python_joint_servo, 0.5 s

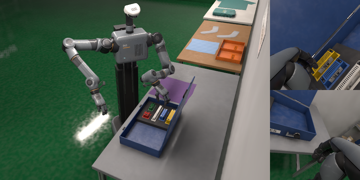R joints 58 105 -89 126 51 -25 52, 514 -360 150, 0 1 -100, 98 18 0, 52, tips 17 13 123, 27 81 125, 6 81 124, -13 40 67. L joints 28 20 -46 107 -8 -106 79, 550 91 136, 5 6 -100, -85 -53 -7, 51, tips 17 -13 124, 27 -81 125, 6 -81 124, -13 -41 66. Torso joints 744. Base. Camera 1790 -505 1237, -77 24 -59, 31 95 -2
right.servo_j([1.008, 1.834, -1.548, 2.194, 0.885, -0.429, 0.909])
right.gripper.move(0.052)
right.move_thumb(0.017, 0.013, 0.123)
right.move_index(0.027, 0.081, 0.125)
right.move_middle(0.006, 0.081, 0.124)
right.move_ring(-0.013, 0.040, 0.067)
left.servo_j([0.485, 0.342, -0.808, 1.867, -0.141, -1.859, 1.375])
left.gripper.move(0.051)
left.move_thumb(0.017, -0.013, 0.124)
left.move_index(0.027, -0.081, 0.125)
left.move_middle(0.006, -0.081, 0.124)
left.move_ring(-0.013, -0.041, 0.066)
torso.move(0.744)
base.move(0.000, 0.000, 0.000)

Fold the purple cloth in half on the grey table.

right.servo_j([1.092, 1.635, -1.566, 2.236, 0.658, -0.680, 1.276])
right.move_index(0.026, 0.081, 0.125)
left.servo_j([0.402, 0.513, -0.692, 2.022, 0.035, -1.675, 1.122])
left.gripper.move(0.052)
left.move_middle(0.006, -0.081, 0.125)
torso.move(0.743)
